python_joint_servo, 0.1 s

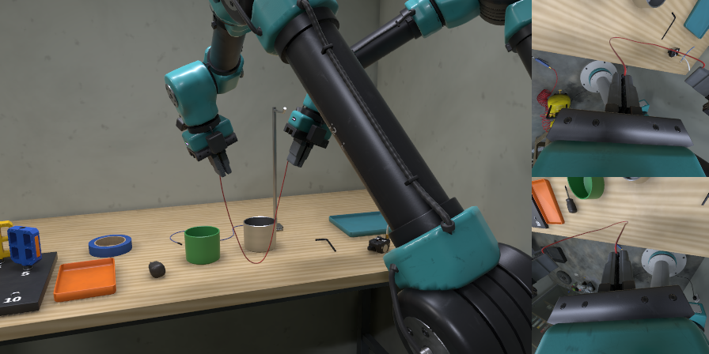R joints -25 29 103 -14 35 44, 622 -42 268, 26 31 -92, -15 -93 -35, 3. L joints -13 31 90 3 54 1, 647 142 267, 8 -40 -91, -17 -91 39, 3. Camera -210 638 458, 80 -57 -21, -58 -81 -1
right.servo_j([-0.437, 0.514, 1.797, -0.237, 0.613, 0.765])
right.gripper.move(0.003)
left.servo_j([-0.230, 0.542, 1.575, 0.058, 0.934, 0.024])
left.gripper.move(0.003)

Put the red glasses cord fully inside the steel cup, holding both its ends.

right.servo_j([-0.450, 0.496, 1.700, -0.163, 0.656, 0.696])
right.gripper.move(0.000)
left.servo_j([-0.266, 0.544, 1.464, 0.137, 1.008, -0.044])
left.gripper.move(0.000)
